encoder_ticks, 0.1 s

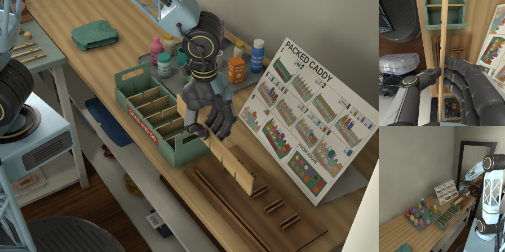R joints 53 12 3 123 2 40 -35, 403 -394 1006, 7 -4 -100, 96 -27 8, 0, tips 0 -12 175, 30 10 178, 0 11 177, -30 11 178. Torso joints 461. Base. Camera -224 -967 1778, 52 53 -67, 72 -70 0
2649,2186,2086,3450,2065,2508,1653,0,0,-12,175,30,10,178,0,11,177,-30,11,178,461,0,0,2048

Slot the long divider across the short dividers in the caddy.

2583,2149,2099,3500,2061,2492,1775,0,0,11,163,30,-4,172,0,0,173,-30,-2,172,461,0,0,2048
